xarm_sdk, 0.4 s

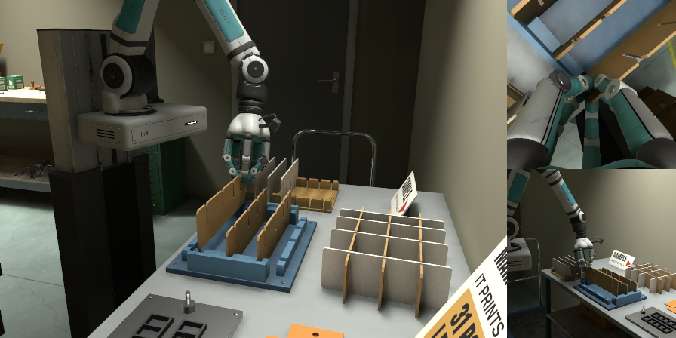R 462 -11 110, 12 -33 -94, -96 -29 -2, 13, tips 0 -11 145, 9 -2 149, 9 14 146, -9 14 147, -10 -2 147. Base. Camera 1022 -809 416, -53 80 -28, 83 56 0
arm.set_servo_cartesian([462.0, -10.8, 109.5, -178.8, -20.2, -73.6])
arm.set_gripper_position(72)
arm.move_thumb(0.0, -10.6, 145.1)
arm.move_index(8.9, -2.1, 149.3)
arm.move_middle(8.9, 14.0, 146.4)
arm.move_ring(-9.4, 14.0, 146.7)
arm.move_little(-9.8, -2.2, 147.2)
base.move(0.0, 0.0, 0.0)

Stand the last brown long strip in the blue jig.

arm.set_servo_cartesian([462.0, -10.1, 84.7, -178.9, -20.3, -73.6])
arm.set_gripper_position(0)
arm.move_thumb(0.0, -8.1, 143.7)
arm.move_index(2.4, 2.2, 145.6)
arm.move_middle(6.9, 9.8, 144.1)
arm.move_ring(-6.4, 9.3, 144.3)
arm.move_little(-5.8, 1.6, 144.4)
base.move(0.0, -0.1, 0.0)
